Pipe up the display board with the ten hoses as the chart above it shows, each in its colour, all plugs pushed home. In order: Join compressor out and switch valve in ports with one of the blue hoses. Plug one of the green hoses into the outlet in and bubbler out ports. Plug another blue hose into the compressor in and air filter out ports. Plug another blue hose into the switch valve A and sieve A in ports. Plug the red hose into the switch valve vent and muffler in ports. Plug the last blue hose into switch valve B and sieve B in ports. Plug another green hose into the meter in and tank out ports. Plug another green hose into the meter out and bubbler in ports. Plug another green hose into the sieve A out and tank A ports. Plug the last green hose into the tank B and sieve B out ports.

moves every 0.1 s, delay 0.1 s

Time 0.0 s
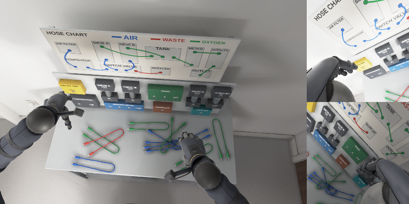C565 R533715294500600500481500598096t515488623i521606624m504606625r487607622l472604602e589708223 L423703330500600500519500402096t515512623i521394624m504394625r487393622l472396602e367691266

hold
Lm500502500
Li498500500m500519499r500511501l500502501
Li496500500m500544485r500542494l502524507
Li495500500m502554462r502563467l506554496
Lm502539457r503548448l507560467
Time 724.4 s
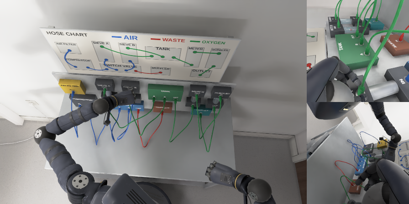C565 R569750283507591541401500515020t515523624i515571626m506544574r490540566l479539559e616747202 L471774386504565576400499505011t515471624i515435625m507455564r490457557l478459552e375763324

Li500499500m499501507r500501504l501500503
Lr500500504l500500503
Lm500500502r500500502l500500502
Lm500499502r500500502
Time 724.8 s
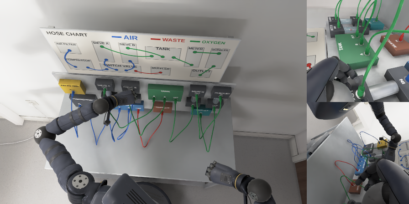C565 R569750283507591541401500515020t515523624i515571626m506544574r490540566l479539559e616747202 L471774386504565576400499505019t515477624i515429625m506457573r490459563l478460557e375763324

L500497498r500500502l501500501
L500494497r500500502l501500501
L499488494
L498482491r500501501l500501501
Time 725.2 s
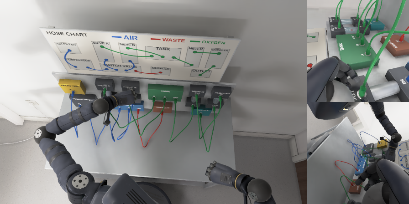C565 R569750283507591541401500515020t515523624i515571626m506544574r490540566l479539559e616747202 L472773385504565576400499506019t515477624i515429625m506456574r490459566l479460559e375762324

L495476488e496487499
L492472484499500500500
L487471477497502500500
L482474469495505500500
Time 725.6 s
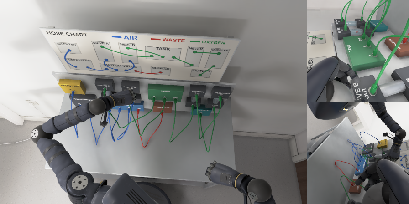C565 R569750283507591541401500515020t515523624i515571626m506544574r490540566l479539559e616747202 L469762379504566575400500506019t515477624i515429625m506456574r490460566l478461560e372757323

L476479462493508501500
L473484455490510501500
L470488451488512502500
L469491448486514503500
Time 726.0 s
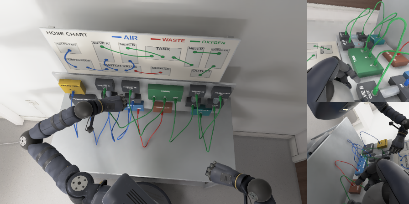C565 R569750283507591541401500515020t515523624i515571626m506544574r490540566l479539559e616747202 L461754364511572568401500516019t515477624i515429625m506456574r490460566l478461560e365752314

L470493448486515504500
L471493449486515504500
L473494454488513504500
L477495460490511504500
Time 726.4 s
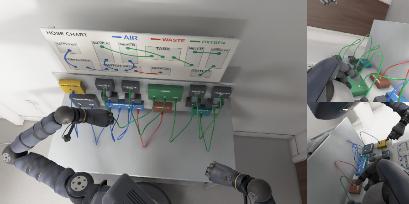C565 R569750283506591541401500515020t515523624i515571626m506544574r490540566l479539559e616747202 L447751338520585548408500538019t515477624i515429625m506456574r490460566l478461560e354744293

L484496471492508504500
L490498482494505503500
L495500493
L498500498
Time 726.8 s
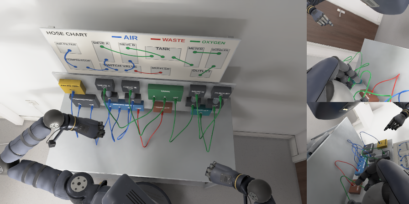C565 R569750283507591541401500515020t515523624i515571626m506544574r490540566l479539559e616747202 L441750326520590538412500548019t515477624i515429625m506456574r490460566l478461560e352742287

L500500500499501500500
hold
L500500500500500500500
hold
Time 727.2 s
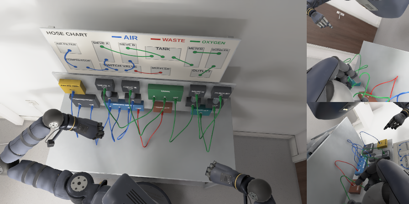C565 R569750283507591541401500515020t515523624i515571626m506544574r490540566l479539559e616747202 L440750326521591537412501548019t515477624i515429625m506456574r490460566l478461560e352742288

hold
hold
hold
hold
